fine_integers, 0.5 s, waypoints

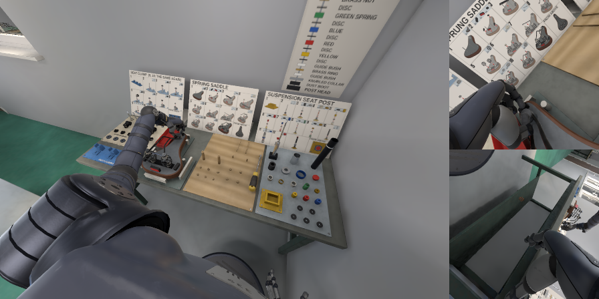R 229 -164 702, 95 -2 -30, -5 98 -22, 96, tips 15 -12 123, 21 106 124, 4 106 125, -13 107 122, -28 104 102. L 521 591 861, 1 0 -100, -100 7 -1, 3, tips 19 -34 106, 18 -61 108, 6 -43 73, -10 -41 65, -21 -39 59. Head 32 49. Camera 117 40 1449, 56 35 -75, 52 -85 0
22915,-16410,70224,-1941,18663,-1718,9600,1499,-1207,12306,2110,10567,12423,397,10635,12532,-1253,10672,12161,-2814,10439,10221,52144,59067,86115,-21355,22963,-95,324,1853,-3407,10588,1833,-6112,10785,623,-4350,7329,-976,-4050,6456,-2126,-3886,5911,5508,8494

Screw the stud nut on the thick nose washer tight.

22935,-16378,70219,-1945,18664,-1727,9600,1492,-1201,12307,2112,10564,12424,393,10632,12533,-1256,10667,12163,-2815,10435,10223,51503,59278,86128,-26217,17329,55,643,1698,-3047,10666,1828,-6139,10784,622,-4351,7411,-974,-4046,6594,-2110,-3915,5894,5512,8495
